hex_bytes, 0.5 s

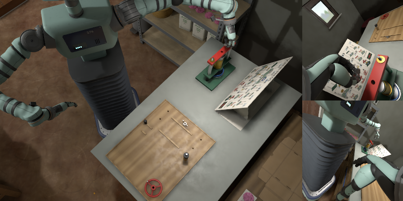R -503 1160 545, -8 96 26, 86 -7 51, 81, tips 13 -10 103, 18 89 104, 3 90 105. L 350 1131 900, -1 100 0, -32 0 95, 12, tips 13 -27 104, 17 -51 105, 3 -51 105. Base. Camera 1447, -5 89 45, 100 6 0

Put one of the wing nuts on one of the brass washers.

8048038008008008000008008008008008008008008008004E9A289398107FF540FFF800800800800800800800800800800800800
